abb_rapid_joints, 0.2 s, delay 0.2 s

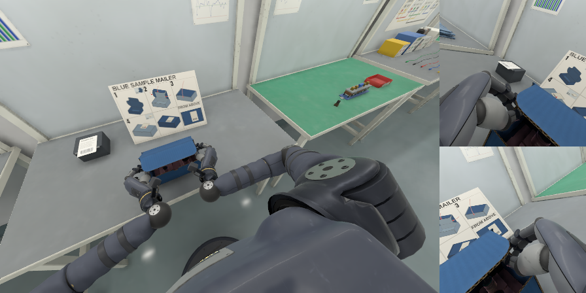R joints 31 40 -81 119 -42 -102 162, 498 -179 910, 90 18 -39, 29 -93 23, 0, tips 18 40 124, 25 56 126, 6 51 125, -10 43 56, -22 42 51. L joints 37 26 -84 110 -40 -92 156, 527 43 910, 82 -41 -40, -53 -82 -23, 0, tips 17 -39 124, 24 -55 126, 6 -51 124, -11 -43 56, -22 -42 51. Torso joints 715. Base. Camera 111 -42 1421, 52 -35 -78, -56 -83 0
T_ROB_R: MoveAbsJ [31.4,39.7,-80.9,119.1,-41.5,-101.5,161.6], vmax, fine, tool0;
T_ROB_R: g_MoveTo 0.0;
T_ROB_R: Set_thumb [17.7,39.7,124.5];
T_ROB_R: Set_index [24.9,56.2,125.8];
T_ROB_R: Set_middle [6.4,51.3,124.7];
T_ROB_R: Set_ring [-9.8,43.1,55.6];
T_ROB_R: Set_little [-21.7,41.5,51.1];
T_ROB_L: MoveAbsJ [37.2,25.5,-84.4,109.9,-40.0,-91.7,156.0], vmax, fine, tool0;
T_ROB_L: g_MoveTo 0.0;
T_ROB_L: Set_thumb [17.3,-38.9,124.4];
T_ROB_L: Set_index [23.9,-55.2,126.0];
T_ROB_L: Set_middle [6.4,-50.6,123.8];
T_ROB_L: Set_ring [-10.5,-43.3,55.5];
T_ROB_L: Set_little [-22.2,-41.9,50.5];
Set_torso [715.3];
Set_base [0.0,0.0,0.0];

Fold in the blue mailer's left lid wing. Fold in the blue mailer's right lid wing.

T_ROB_R: MoveAbsJ [29.8,44.8,-78.6,121.9,-39.1,-91.4,160.6], vmax, fine, tool0;
T_ROB_R: Set_thumb [17.2,40.2,124.4];
T_ROB_R: Set_index [24.6,56.7,125.6];
T_ROB_R: Set_middle [6.3,51.9,124.6];
T_ROB_R: Set_ring [-9.9,43.3,55.4];
T_ROB_R: Set_little [-21.0,40.7,51.9];
T_ROB_L: MoveAbsJ [37.4,25.5,-84.5,109.6,-39.2,-91.0,155.5], vmax, fine, tool0;
T_ROB_L: Set_thumb [11.5,-54.7,117.4];
T_ROB_L: Set_index [21.1,-42.9,121.2];
T_ROB_L: Set_middle [6.6,-50.2,123.8];
T_ROB_L: Set_ring [-10.7,-43.6,55.4];
T_ROB_L: Set_little [-21.7,-41.9,50.4];
